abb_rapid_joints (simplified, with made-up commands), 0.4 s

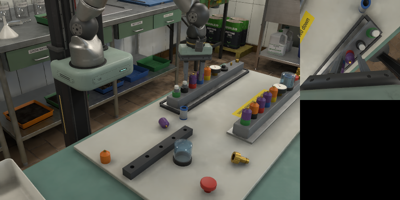R joints -22 28 -11 106 7 47 51, 525 112 96, 0 0 -100, -69 -72 0, 43. Torso joints 530. Camera 1079 -722 542, -59 65 -48, 74 68 0
MoveAbsJ [-21.7,28.1,-11.0,105.5,7.1,47.1,50.7], v10, fine, tool0;
g_MoveTo 42.7;
Set_torso [530.1];

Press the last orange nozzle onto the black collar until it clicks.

MoveAbsJ [-21.1,24.7,-11.7,103.8,6.2,52.1,50.2], v150, fine, tool0;
